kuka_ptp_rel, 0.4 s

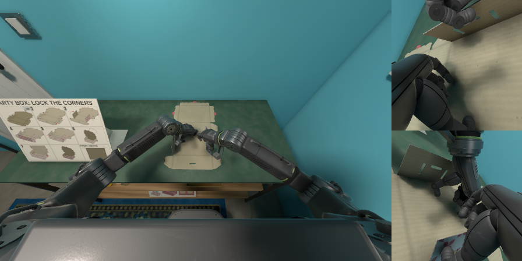R joints 24 37 -51 117 35 -54 16, 444 -37 54, 7 18 -98, 71 68 18, 30, tips 12 6 92, 14 59 89, 5 37 62, -8 34 55, -18 33 50. L joints 35 26 -54 91 49 -57 -10, 507 35 3, 0 0 -100, -56 83 0, 37, tips 15 -5 93, 12 -72 94, 5 -37 63, -8 -34 55, -18 -33 50. Torso joints 724. Base. Head 0 54. Camera 125 0 605, 59 0 -81, 0 -100 0

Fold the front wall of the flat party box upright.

R: PTP_REL {A1 0.39, A2 -0.42, A3 -0.63, A4 4.21, A5 -3.89, A6 -7.13, A7 3.50}
R: GRIP(25.1)
R: SET_thumb({thumb_x 0.5, thumb_y 3.0, thumb_z -2.0})
R: SET_index({index_x 0.0, index_y 2.9, index_z 1.1})
R: SET_middle({middle_x 0.0, middle_y 0.0, middle_z 1.8})
R: SET_ring({ring_x 0.0, ring_y -1.1, ring_z 0.3})
R: SET_little({little_x 0.2, little_y -0.8, little_z 0.8})
L: PTP_REL {A1 -0.02, A2 0.02, A3 0.00, A4 0.06, A5 -0.03, A6 0.00, A7 0.03}
L: GRIP(36.2)
L: SET_thumb({thumb_x 0.7, thumb_y -1.6, thumb_z 0.0})
